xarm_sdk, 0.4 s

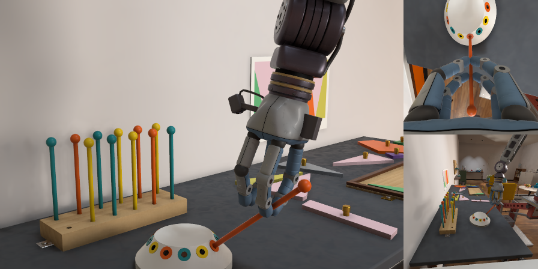R 290 -438 120, 22 -13 -97, -96 -18 -20, 0, tips 18 -7 146, 18 6 146, -18 10 147, -18 -10 147. Base. Camera 758 -49 326, -67 -72 -18, -74 68 0
arm.set_servo_cartesian([290.4, -437.6, 119.5, -168.5, -9.3, -81.3])
arm.set_gripper_position(0)
arm.move_thumb(18.4, -7.1, 145.9)
arm.move_index(18.4, 6.1, 145.7)
arm.move_middle(-18.4, 9.8, 147.2)
arm.move_ring(-18.4, -10.0, 147.2)
base.move(0.0, 0.0, 0.0)

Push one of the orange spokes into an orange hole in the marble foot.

arm.set_servo_cartesian([296.5, -451.6, 106.8, -168.5, -9.3, -81.3])
arm.move_thumb(18.4, -5.2, 145.1)
arm.move_index(18.4, 3.1, 144.7)
arm.move_middle(-18.4, 3.3, 144.7)
arm.move_ring(-18.4, -3.3, 144.8)
base.move(-0.1, 0.0, 0.0)
